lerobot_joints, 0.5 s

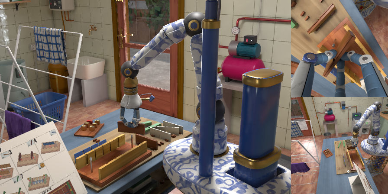R joints 3 7 38 126 -9 48 -81, 351 176 161, 3 -3 -100, -52 85 -4, 6, tips 0 -15 146, 6 7 143, -6 7 143. Torso joints 508. Base. Camera -812 1000 785, 75 -58 -33, -62 -78 -2
{"j1.pos": 3.0, "j2.pos": 7.3, "j3.pos": 37.8, "j4.pos": 125.6, "j5.pos": -8.8, "j6.pos": 48.4, "j7.pos": -80.9, "grip.pos": 5, "thumb_x.pos": 0.0, "thumb_y.pos": -15.0, "thumb_z.pos": 145.6, "index_x.pos": 5.9, "index_y.pos": 7.2, "index_z.pos": 142.7, "middle_x.pos": -6.0, "middle_y.pos": 7.2, "middle_z.pos": 142.6, "t1.pos": 507.9, "forward.pos": 0.0, "left.pos": 0.0, "turn_left.pos": 0.0}

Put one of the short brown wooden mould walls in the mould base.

{"j1.pos": -17.0, "j2.pos": 18.8, "j3.pos": 39.0, "j4.pos": 112.7, "j5.pos": -18.3, "j6.pos": 54.6, "j7.pos": -45.2, "grip.pos": 0, "thumb_x.pos": 0.0, "thumb_y.pos": 2.3, "thumb_z.pos": 136.2, "index_x.pos": -5.8, "index_y.pos": -3.8, "index_z.pos": 133.5, "middle_x.pos": 5.7, "middle_y.pos": -3.8, "middle_z.pos": 133.4, "t1.pos": 507.9, "forward.pos": 0.0, "left.pos": 0.0, "turn_left.pos": 0.0}
